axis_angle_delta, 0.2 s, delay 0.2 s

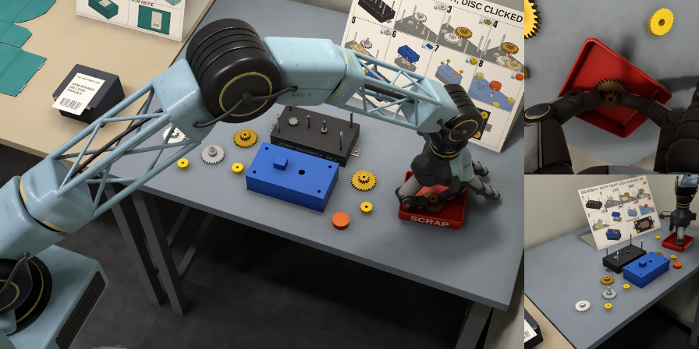R 637 -603 15, 0 0 -100, 63 -78 0, 27, tips 0 -27 157, 30 125 157, 0 23 160, -30 122 160. Base. Camera -259 -683 1291, 52 28 -80, 39 -92 -6

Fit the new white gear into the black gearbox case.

position: 0.0 0.0 0.4; gripper: 3.2; thumb: 0.0 -0.1 0.1; index: 0.0 0.1 0.0; middle: 0.0 0.3 0.0; ring: 0.0 0.3 -0.3
base: 0.0 0.0 0.0
